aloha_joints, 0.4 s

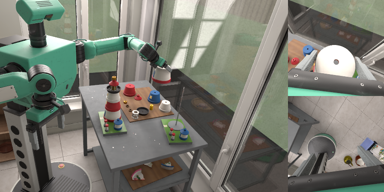R joints 142 73 -119 125 -67 99 -130, 413 -358 427, 0 0 -100, 0 -100 0, 110. L joints 95 66 -83 118 -135 115 98, 569 474 423, 37 69 -62, 88 -47 0, 96. Torso joints 712. Base. Camera 874 -805 945, -27 83 -50, 93 36 11
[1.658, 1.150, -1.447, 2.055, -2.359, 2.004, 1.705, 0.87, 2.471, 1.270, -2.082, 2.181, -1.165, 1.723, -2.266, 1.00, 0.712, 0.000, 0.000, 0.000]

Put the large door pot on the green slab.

[1.655, 1.003, -1.468, 1.786, -2.414, 1.903, 1.626, 0.79, 2.474, 1.269, -2.080, 2.179, -1.162, 1.726, -2.266, 1.00, 0.710, 0.000, 0.000, 0.000]
